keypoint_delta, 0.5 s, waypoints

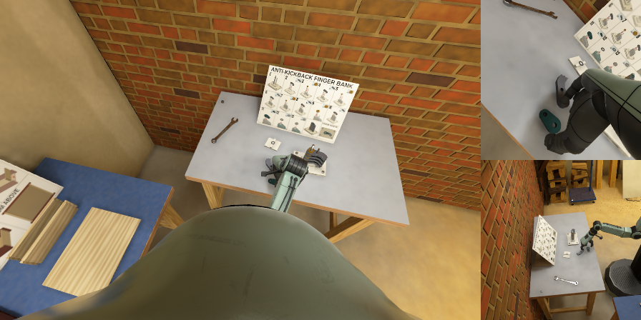R 163 838 436, 0 99 -15, 1 15 99, 47, tips 20 11 148, 19 101 148, 8 53 89, -14 48 80. Base. Camera 1709, 0 85 53, 100 0 0

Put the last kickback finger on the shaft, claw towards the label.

R445501501505499503497499494t500500500i501499501m500500499r500500500 B500500500
